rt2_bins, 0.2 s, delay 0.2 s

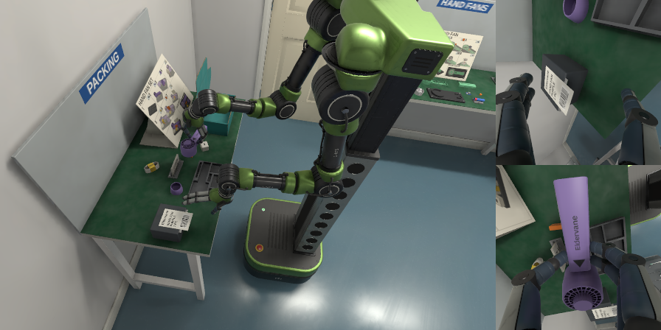R 536 -23 170, 0 1 -100, -97 23 0, 29, tips 0 -23 145, 12 23 146, -12 23 146. L 447 271 95, 70 10 -71, -69 -17 -71, 126, tips 0 75 145, 12 -74 147, -12 -74 147. Base. Camera 266 827 1083, 2 -63 -78, -99 -12 8

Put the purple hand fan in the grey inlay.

0 127 128 128 128 128 128 227 128 128 128 128 128 128 128 128 128 127 128 128 128 128 128 0 128 128 128 128 128 128 128 128 128 128 128 128
